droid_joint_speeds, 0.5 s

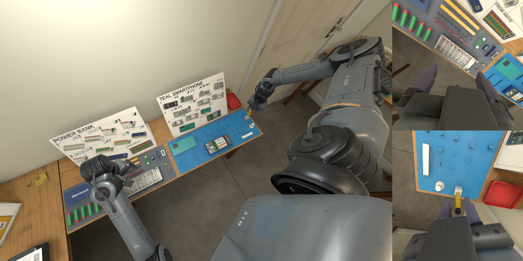R joints 25 91 -79 85 -37 5 -1, 220 -653 103, 0 0 -100, 100 -5 0, 34. L joints 17 -7 -16 94 -6 -112 23, 495 87 221, 0 0 -100, 0 -100 0, 94. Torso joints 594. Base. Head -52 66. Camera 197 -47 902, 25 -32 -91, -79 -62 0

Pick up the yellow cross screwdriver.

[-0.06, -0.20, -0.03, -0.23, 0.09, 0.02, -0.04, 0.64, 0.00, 0.00, 0.00, 0.00, 0.00, 0.00, 0.00, 0.00, 0.000, 0.000, 0.000, 0.000, 0.00, 0.00]
